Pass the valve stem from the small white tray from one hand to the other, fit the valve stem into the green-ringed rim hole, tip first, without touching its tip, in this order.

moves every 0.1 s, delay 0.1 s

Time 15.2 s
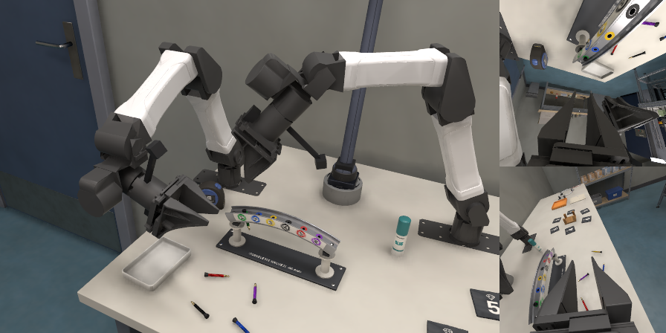C531 R486614388584539463456512411030 L501619429438578503486493401024

hold
hold
hold
hold
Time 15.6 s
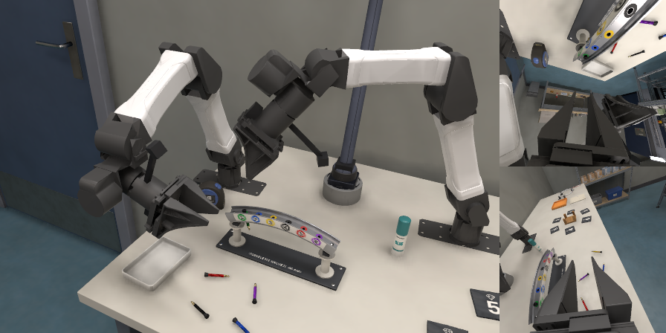C531 R486614388584539463456512411030 L502618429438578503486493401024

hold
hold
hold
hold
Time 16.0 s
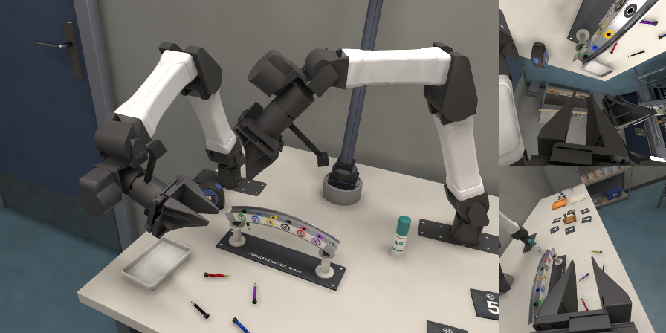C531 R486614388584539463456512411030 L502618429438578503486493401024

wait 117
L502496500
done
